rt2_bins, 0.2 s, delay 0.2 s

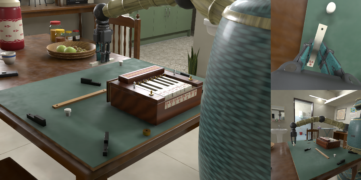R 1021 -324 74, 0 0 -100, -100 2 0, 22. Base. Camera -169 682 508, 64 -68 -36, -72 -70 3

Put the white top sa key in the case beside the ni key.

0 89 132 141 128 129 152 219 128 128 128
